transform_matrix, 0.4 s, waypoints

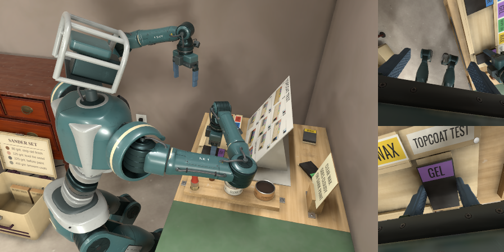R 429 -182 36, -5 8 -100, -82 -57 -1, 55. L 481 58 263, 0 0 -100, 0 -100 0, 110. Base. Camera -324 -861 845, 55 62 -56, 75 -67 1
right matrix: 0.572 -0.819 -0.046 0.429 -0.815 -0.574 0.075 -0.182 -0.088 -0.006 -0.996 0.036; gripper: 0.055
left matrix: 1.000 0.002 0.000 0.481 0.002 -1.000 0.000 0.058 0.000 0.000 -1.000 0.263; gripper: 0.110
base: 0.000 0.000 0.000

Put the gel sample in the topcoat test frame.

right matrix: 0.575 -0.818 -0.022 0.431 -0.817 -0.575 0.047 -0.183 -0.051 -0.009 -0.999 0.033; gripper: 0.045
